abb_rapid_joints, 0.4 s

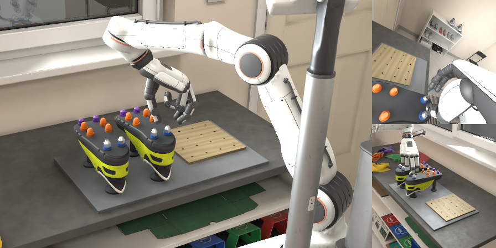R joints -29 26 73 -77 135 82, 573 162 217, 0 0 -100, -26 -97 0, 40, tips 17 38 176, 34 97 177, 9 101 178, -14 59 85, -31 56 77. Torso joints 395. Base. Camera -889 862 981, 80 -41 -44, -44 -89 4
MoveAbsJ [-29.2,26.1,73.0,-77.2,135.4,81.6], vmax, fine, tool0;
g_MoveTo 39.7;
Set_thumb [17.0,37.8,175.6];
Set_index [34.2,96.5,177.2];
Set_middle [9.2,101.1,177.8];
Set_ring [-13.9,58.6,84.9];
Set_little [-30.9,56.4,77.4];
Set_torso [394.7];
Set_base [0.0,0.0,0.0];

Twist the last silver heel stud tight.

MoveAbsJ [-30.0,19.8,76.3,-81.5,141.2,76.6], vmax, fine, tool0;
g_MoveTo 50.8;
Set_thumb [21.2,30.4,176.8];
Set_index [34.1,102.2,178.3];
Set_middle [8.8,102.8,177.9];
Set_ring [-13.8,57.7,93.2];
Set_little [-31.0,57.2,81.8];
Set_base [0.3,0.0,0.0];
